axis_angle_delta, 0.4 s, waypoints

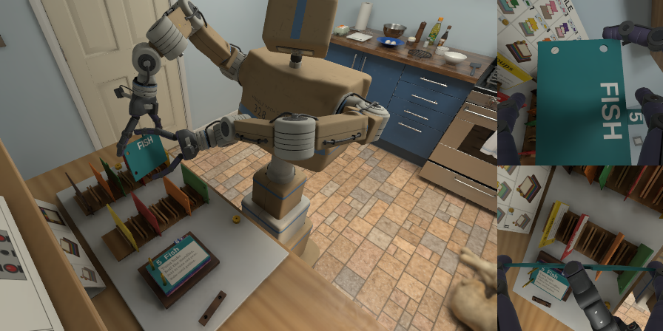R 507 -161 314, 28 -4 -96, -89 -40 -24, 126, tips 0 -84 140, 0 84 141. L 507 -137 281, 85 -50 -16, -6 -40 92, 126, tips 0 72 146, 0 -72 146. Base. Camera 743 479 786, -55 -50 -67, -70 72 4

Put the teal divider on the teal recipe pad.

right position: 0.0 0.0 0.0; thumb: 0.0 0.6 0.3; index: 0.0 -1.0 0.5
left position: 0.0 0.0 -0.1; rotation: -0.26 -0.62 0.74 0.7; gripper: 10.0; thumb: 0.0 -1.3 0.0; index: 0.0 1.4 0.0
base: 0.0 0.0 0.0
